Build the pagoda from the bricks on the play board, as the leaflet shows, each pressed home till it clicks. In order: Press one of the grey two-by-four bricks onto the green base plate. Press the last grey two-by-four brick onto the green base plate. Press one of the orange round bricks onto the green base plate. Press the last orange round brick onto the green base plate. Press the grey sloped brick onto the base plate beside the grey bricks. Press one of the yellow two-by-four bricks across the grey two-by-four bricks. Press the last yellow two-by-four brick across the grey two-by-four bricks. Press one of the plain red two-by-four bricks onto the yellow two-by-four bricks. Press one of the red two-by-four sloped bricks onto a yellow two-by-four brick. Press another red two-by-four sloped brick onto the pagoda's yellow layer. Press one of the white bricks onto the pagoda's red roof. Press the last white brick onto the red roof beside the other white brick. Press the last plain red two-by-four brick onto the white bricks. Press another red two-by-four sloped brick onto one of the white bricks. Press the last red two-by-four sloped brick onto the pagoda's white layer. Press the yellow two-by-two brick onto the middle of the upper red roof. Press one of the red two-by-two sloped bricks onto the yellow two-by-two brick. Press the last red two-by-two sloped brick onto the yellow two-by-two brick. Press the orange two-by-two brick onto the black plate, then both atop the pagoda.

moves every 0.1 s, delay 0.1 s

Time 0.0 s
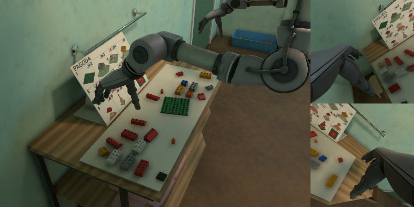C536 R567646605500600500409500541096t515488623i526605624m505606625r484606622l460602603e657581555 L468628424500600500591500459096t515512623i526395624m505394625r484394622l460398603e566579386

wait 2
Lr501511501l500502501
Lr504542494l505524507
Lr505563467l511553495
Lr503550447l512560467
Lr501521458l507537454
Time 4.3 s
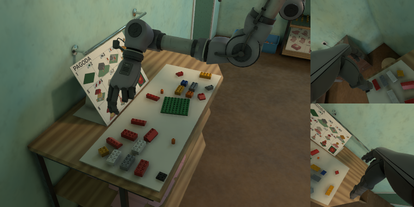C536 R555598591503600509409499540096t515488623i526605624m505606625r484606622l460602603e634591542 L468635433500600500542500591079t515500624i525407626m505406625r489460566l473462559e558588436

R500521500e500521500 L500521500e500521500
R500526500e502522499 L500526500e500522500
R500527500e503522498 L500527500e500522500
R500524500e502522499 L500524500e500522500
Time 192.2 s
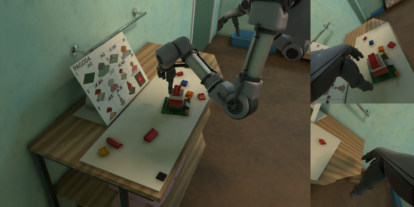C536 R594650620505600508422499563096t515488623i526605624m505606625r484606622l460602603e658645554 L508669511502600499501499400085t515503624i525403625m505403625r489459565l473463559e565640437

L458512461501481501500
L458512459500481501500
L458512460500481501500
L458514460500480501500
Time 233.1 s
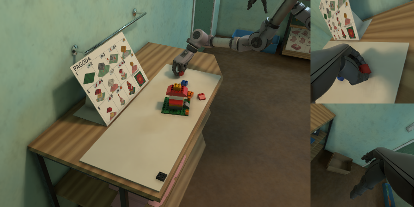C536 R660650713506600508422499563096t515488623i526605624m505606625r484606622l460602603e723645646 L528701598500600500588500548026t515476624i522435625m505435625r489460561l473462555e620640570

L499474497500502500500
L495461488500509500500m500516493r500499497l500499498
L490454477500518500500
L486455465500525500500
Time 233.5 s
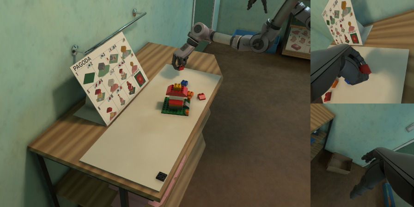C536 R660649713505600508422499563096t515488623i526605624m505606625r484606622l460602603e723645646 L527689595500600500592500540026t514476624i522435625m505436625r488459558l473462553e621641566

L483458459500530500500t505468488r500499499l500499498
L484463460500530500500
L486468465500527500500
L489476473500522499500r500499499l500499500
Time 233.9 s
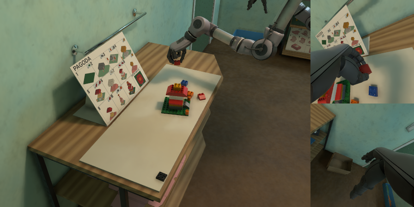C536 R659650713505600508422499563096t515488623i526605624m505606625r484606622l460602603e723645646 L521672579499600500600501501025t515476624i522435625m505436625r488458557l472461551e616639540

L492484480500516499500
L495492490501508500500
L499497496501503500500
L500500500
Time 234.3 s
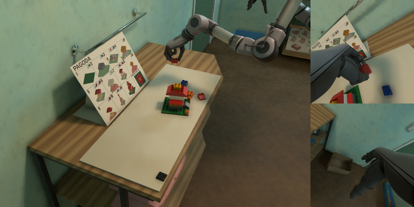C536 R659650713505600508422499563096t515488623i526605624m505606625r484606622l460602603e723645646 L518666572500600500598500482025t515476624i522435625m505436625r488457556l472460551e609630522

hold
hold
hold
B498503500
B491511500
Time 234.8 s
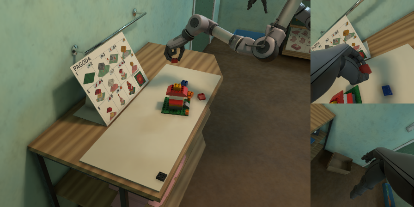C536 R660650713506600508422499563096t515488623i526605624m505606625r484606622l460602603e723645646 L518666572500600500598500481025t515476624i522435625m505436625r488457556l472460551e609630521

B481522500
B470533501
B463541501
B460545501
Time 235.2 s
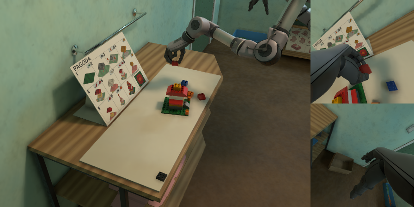C536 R660649703506600508422499563096t515488623i526605624m505606625r484606622l460602603e723645635 L518666562500600500598500482025t515476624i522435625m505436625r488457556l472460551e609630511

B460546501
B462543501
B468536500
B476527500
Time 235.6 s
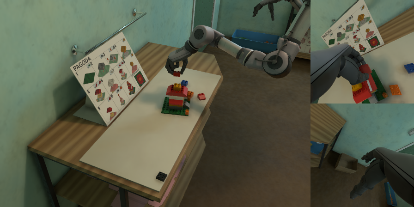C536 R660650677506600508422499563096t515488623i526605624m505606625r484606622l460602603e724645611 L519666536500600500598500482025t515476624i522435625m505436625r488457556l472460551e610630486

B486516500
hold
hold
hold
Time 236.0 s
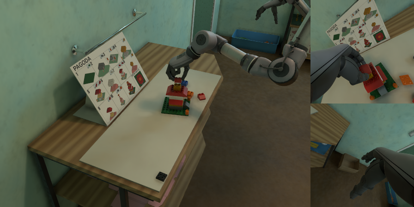C536 R661650666505600508422499563096t515488623i526605624m505606625r484606622l460602603e724645600 L519666525500600500598500482025t515476624i522435625m505436625r488457556l472460551e611630475

hold
hold
hold
hold
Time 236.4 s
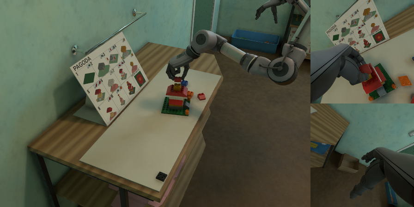C536 R660650667505600508422499563096t515488623i526605624m505606625r484606622l460602603e724645601 L520666526500600500598500482025t515476624i522435625m505436625r488457556l472460551e611630476

hold
hold
hold
hold
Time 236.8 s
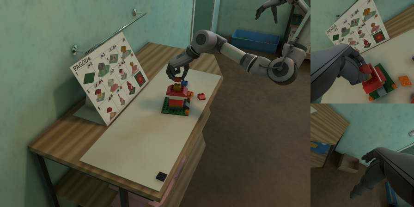C536 R661650667505600508422499563096t515488623i526605624m505606625r484606622l460602603e724645600 L520666526500600500598500482025t515476624i522435625m505436625r488457556l472460551e611630476

hold
L500505500496502502500
L501509501494503503500
L501508502495502503500
L500505501
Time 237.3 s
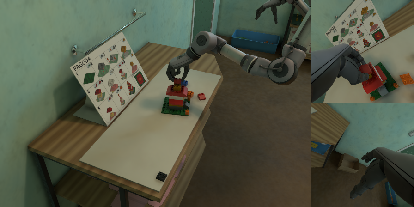C536 R661650667506600508422499563096t515488623i526605624m505606625r484606622l460602603e724645600 L520669526498600495598501479025t515476624i522435625m505436625r488457556l472460551e612632478

L499503499
L500503499
hold
hold
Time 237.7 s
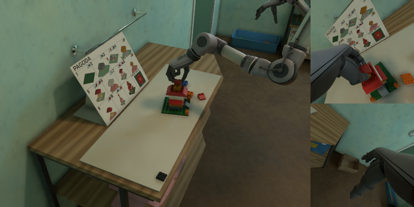C536 R660650667505600508422499563096t515488623i526605624m505606625r484606622l460602603e724645600 L519670526496600494598502479025t515476624i522435625m505436625r488457556l472460551e613633479

hold
hold
hold
L501502499501500499500
L501504499
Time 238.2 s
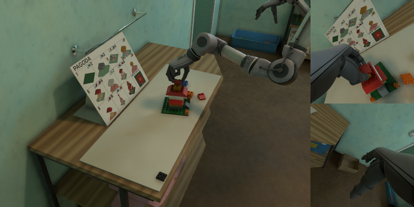C536 R660650667505600508422499563096t515488623i526605624m505606625r484606622l460602603e724645600 L520670526496600494598502479025t515476624i522435625m505436625r488457556l472460551e613633479

L501505499502500499500
L502506499502500499500
L502506498
L502506498501500499500
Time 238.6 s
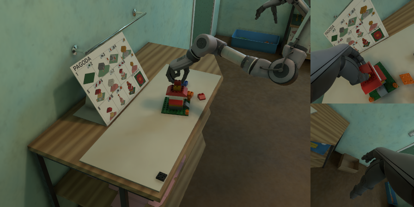C536 R660650667505600508422499563096t515488623i526605624m505606625r484606622l460602603e724645600 L519671526497600497598502479025t516476624i522435625m505436625r488457556l472460551e613632478

hold
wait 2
L502504499t501483496i499508498m500507498
L501503500499500500500t500501500i500501500m500501500
L501502500498500500500i500499500m500499500
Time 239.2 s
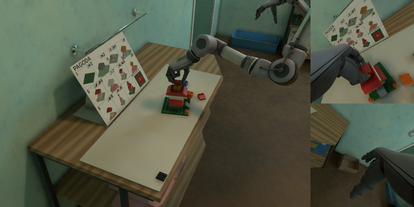C536 R660650667505600508422499563096t515488623i526605624m505606625r484606622l460602603e724645600 L519671526498600497598502479026t515476624i522435625m505436625r488457556l472460551e613632478

L501501500498500500500
L500500500t500500499i500499500m500499500
L500499500t500501500i500499500
L500496500t500504500i500495500m500495500
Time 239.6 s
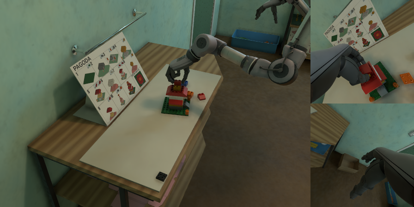C536 R660650667506600508422499563096t515488623i526605624m505606625r484606622l460602603e724645600 L519671526497600495598502479030t515478624i522433625m505434625r488457556l472460551e613633479

L500492500t500507501i501491500m500489500r500502505l500502504
L500485500t500506500i501491500m500489500r500503506l501503505
L500481500t500503500r500502507l501502506
L499486500m500498500r500501505l500501504
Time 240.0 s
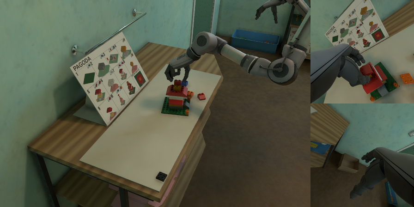C536 R661650667505600508422499563096t515488623i526605624m505606625r484606622l460602603e724645600 L520668526497600495598502479045t515484624i523425625m505424625r489459560l473462554e612632478

Lr500500504l500500503
Lt500499500
L501500500
L502498501t500498500i500502500m500502500l500500501
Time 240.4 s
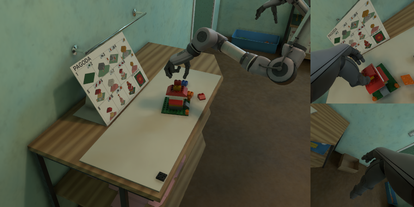C536 R661650667506600508422499563096t515488623i526605624m505606625r484606622l460602603e724645600 L519664526497600495598502479048t515485624i523422625m505422625r489460565l473463559e611631477

L508491504500496500500i500501500m500501500
L517484508500491500500t500492499i500504499m500504499r500500499l500500499
L533486516501484500500t500499500i500501500m500501500r500500501l500499500
L546495522502478499500t500498500i500501500m500501500l500499500
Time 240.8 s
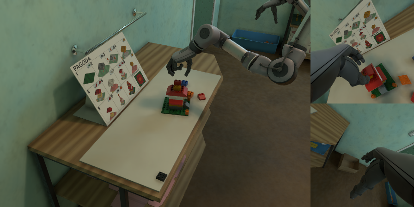C536 R660650667505600508422499563096t515488623i526605624m505606625r484606622l460602603e724645600 L523661528497600495599502485043t515482624i523424625m505424625r489460566l473463559e612632478

L549518522502477499500t500492499i500505500m500504499r500500499l500500499
L543538519502480499500t500499500i500501500m500501500r500500499l500501500
L536551515501483499500t500502500r500500501
L531554513501486499500t500505501r500500501l500500501
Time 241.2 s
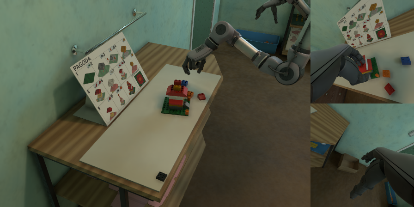C536 R661649668506599508422499563096t515488623i526605624m505606625r484606622l460602603e724645600 L541666536499600498599501515033t515476623i523428625m505427624r489460565l473462559e631643497

L524552511501489500500
L516546508501493500500
L508536503500496500500
L504527501
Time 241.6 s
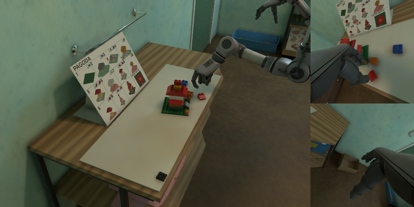C536 R661650668506600508422499563096t515488623i526605624m505606625r484606622l460602603e724645600 L551687541500600499595501531040t515481624i523426625m505426625r489460566l473462560e645645507

L501514500
hold
hold
hold
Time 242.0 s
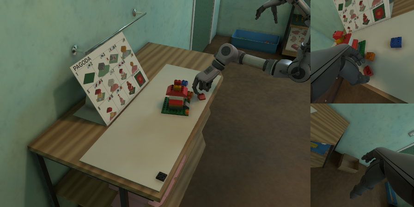C536 R661650667506600508422499563096t515488623i526605624m505606625r484606622l460602603e724645600 L552694541500600499595500532040t515481624i523426625m505426625r489460566l473462560e646645508

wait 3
L500504500501500500500
L500508500
L500512499501500500500
L500514500
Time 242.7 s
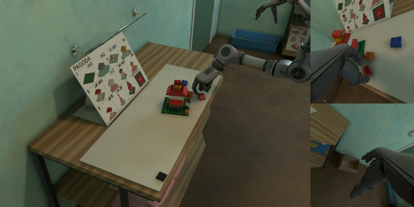C536 R661650667506600508422499563096t515488623i526605624m505606625r484606622l460602603e724645600 L552696541500600500595500532040t515481624i523426625m505426625r489460566l473462560e646645507

L500514500
L500511500
L500506500
hold
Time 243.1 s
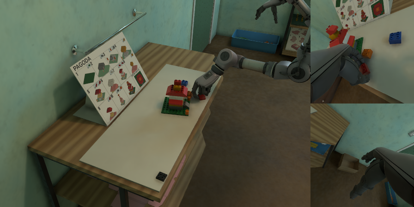C536 R661650667506600508422499563096t515488623i526605624m505606625r484606622l460602603e724645600 L552701541500600500595500532040t515481624i523426625m505426625r489460566l473462560e646645507

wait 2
Lt500496500i500503500m500503500
L500499500t500494500i500504500m500504500
Li500504500m500504500
Lt500495500i500504500m500504500
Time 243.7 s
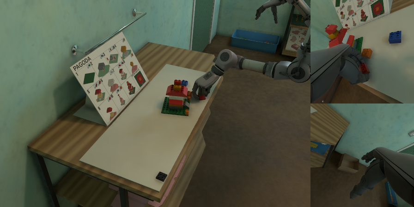C536 R661650667505600508422499563096t515488623i526605624m505606625r484606622l460602603e724645600 L552701541500600500595500532032t515476624i523429625m505429625r489460566l473462560e646645507

Lt500496500i500504500m500504500
Lt499500500i500499500m500499500
Lt501488497i500505499m500505498r500500499l500500499
Lt502476492i499511497m500510496r500500497l500500497
Lt503468488i499516495m500515494
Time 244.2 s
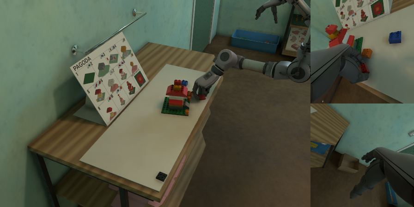C536 R661650667506600508422499563096t515488623i526605624m505606625r484606622l460602603e724645600 L552701541500600500595500532028t515473624i522431625m505431625r489460566l473462559e646645507

Lt503470488i499516495r500500497l500500497
Li499517495m500516494r500500497l500500498
L500498500r500500497l500500498
L499495500t504471489r500500497l500500498
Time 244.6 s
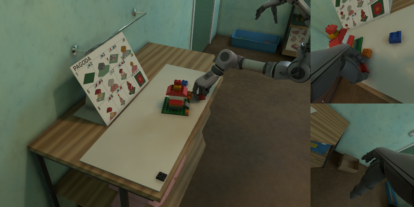C536 R661650667506600508422499563096t515488623i526605624m505606625r484606622l460602603e724645600 L552701541500600500595500532026t514472624i522431625m505431625r489460562l473462555e646645507

L499485500
L499474499500501500500r500499497l500499498
L495459497500503500500
L489449493499505500500
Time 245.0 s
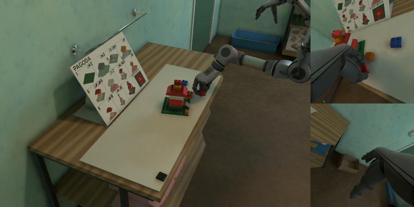C536 R661650668505600508422499563096t515488623i526605624m505606625r484606622l460602603e724645600 L552693541500600500595500531026t514472624i522432625m505431625r488459558l473462553e646645507

L481445489500507499500r500499499l500499498
L476447485500509499500
L471449481500512500500
L467453479500514500500t505470488r500499499l500499499
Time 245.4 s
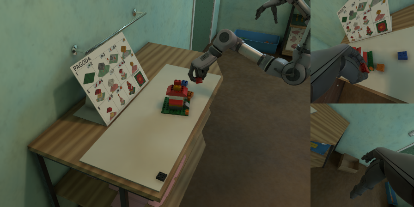C536 R661650668505600508422499563096t515488623i526605624m505606625r484606622l460602603e724645601 L544671536500600500598500520026t514472624i522432625m505431625r488458557l472461551e637644499

L463463475500515499500
L459475473500517499500
L460491474500517500500
L465505477500514500500
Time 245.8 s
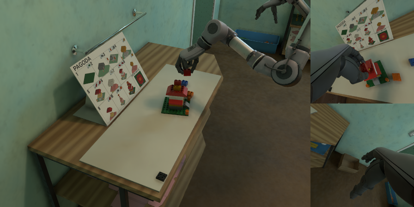C536 R660650667505600508422499563096t515488623i526605624m505606625r484606622l460602603e724645601 L528658525501600500600499497026t516472624i522432625m505432625r488457556l472460550e615633476

L476514484501510500500
L486515490501506501500
L494511495
L498505498
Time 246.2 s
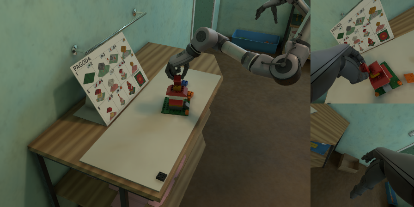C536 R660650667505600508422499563096t515488623i526605624m505606625r484606622l460602603e724645600 L519662519501600500599499484026t516472624i522432625m505432625r488457556l472460550e608623466

hold
L500501500
hold
hold
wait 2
